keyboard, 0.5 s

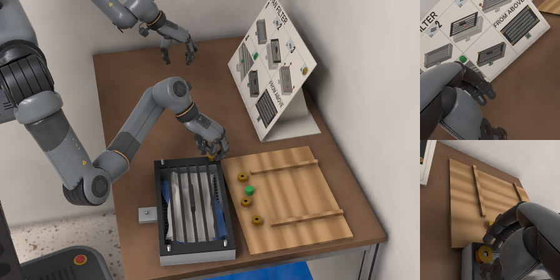R -8 1233 1355, 0 100 1, 92 0 -38, 27, tips 12 25 122, 26 69 124, 6 68 124, -13 41 58. L -110 1153 1694, -2 100 1, -99 -2 -11, 46, tips 17 -16 124, 26 -78 125, 6 -78 125, -15 -78 121. Base. Camera 1307, -1 66 75, 100 1 0

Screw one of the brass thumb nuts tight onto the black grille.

R> f1 q4 z6 thumb 4 0 1 ring 0 -1 5
